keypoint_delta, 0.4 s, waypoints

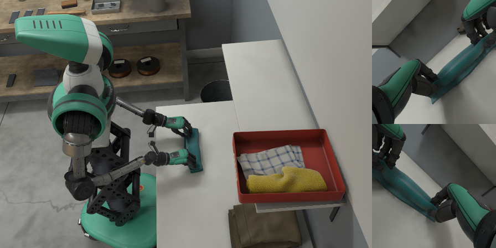R -57 1424 1033, 51 86 7, 82 -51 24, 9, tips 16 31 124, 21 54 127, 4 54 126, -13 51 122, -29 52 110. L -73 1422 1204, 52 85 -2, -85 52 14, 5, tips 17 -34 125, 22 -54 127, 3 -54 126, -13 -50 122, -28 -52 110. Base. Camera 2241, -4 74 67, 100 6 0

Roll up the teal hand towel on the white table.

R518481499419529493494514510t499485500i500523498m500522499r500524499l501525500 L517482502415530498499509489t498518499i499476498m501477499r500474500l501475499 B500500500
